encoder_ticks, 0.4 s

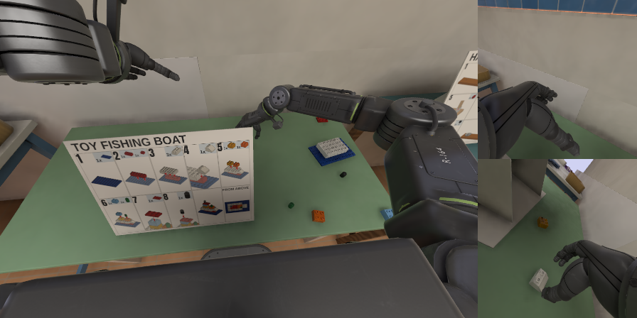R joints 82 38 -96 86 107 -47 -38, 545 -86 60, -1 0 -100, 23 97 -1, 50, tips 12 8 105, 20 71 105, 5 71 105, -8 34 55, -18 33 50. L joints 145 48 -118 135 68 -73 154, 477 125 364, 53 -51 -67, -69 -73 1, 81, tips 13 10 103, 18 -89 104, 3 -89 105, -11 -90 102, -24 -88 86. Torso joints 616. Base. Camera 122 -7 535, 56 -5 -83, -10 -100 0
2984,2485,950,3031,3264,1510,1613,50,12,8,105,20,71,105,5,71,105,-8,34,55,-18,33,50,3702,2598,709,3586,2817,1222,3798,81,13,10,103,18,-89,104,3,-89,105,-11,-90,102,-24,-88,86,616,0,0,2048

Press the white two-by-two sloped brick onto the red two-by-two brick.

2936,2471,943,3005,3237,1553,1603,33,13,21,104,20,63,105,5,62,104,-8,34,54,-18,33,49,3701,2599,709,3587,2817,1222,3798,81,13,10,103,18,-89,104,3,-89,105,-11,-90,102,-24,-88,86,616,0,0,2048
